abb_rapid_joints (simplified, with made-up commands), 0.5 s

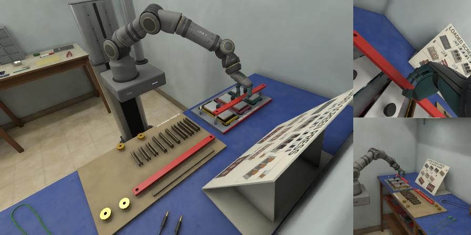R joints -26 56 16 65 -60 39 73, 597 314 860, 5 0 -100, 100 -1 5, 17, tips 13 22 105, 21 52 106, 5 53 105. Torso joints 523. Base. Camera 941 -258 1288, -65 41 -64, 59 80 -9
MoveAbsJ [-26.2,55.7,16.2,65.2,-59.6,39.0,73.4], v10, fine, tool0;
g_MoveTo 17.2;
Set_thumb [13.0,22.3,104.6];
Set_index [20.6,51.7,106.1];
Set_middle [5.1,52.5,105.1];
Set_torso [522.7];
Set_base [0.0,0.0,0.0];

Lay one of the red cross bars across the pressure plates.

MoveAbsJ [-25.7,55.0,15.5,67.9,-60.3,35.6,75.5], v30, fine, tool0;
g_MoveTo 2.5;
Set_thumb [15.1,36.3,100.6];
Set_index [19.3,43.5,103.6];
Set_middle [5.6,48.1,103.1];
Set_base [0.0,-0.2,0.0];
